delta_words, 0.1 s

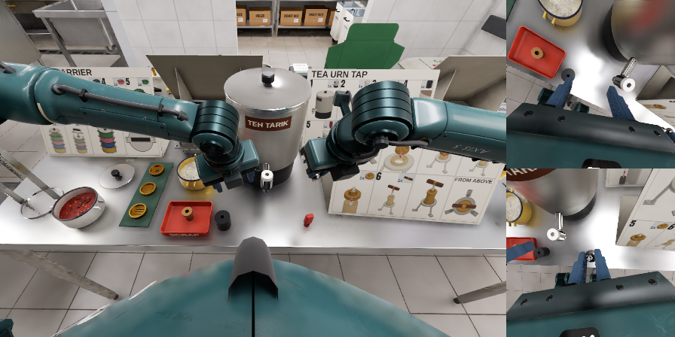R 137 342 300, -8 92 37, 98 0 22, 16. L -43 385 305, 5 95 29, 95 -14 29, 64. Base. Head 0 48. Camera 558, 0 74 67, 100 0 0

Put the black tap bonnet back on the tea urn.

R left 47 down 10 away 8 ccw 6 tipleft 1 close 6 L left 17 down 11 near 7 tipnear 4 ccw 17 tipright 2 B500500500 E500499
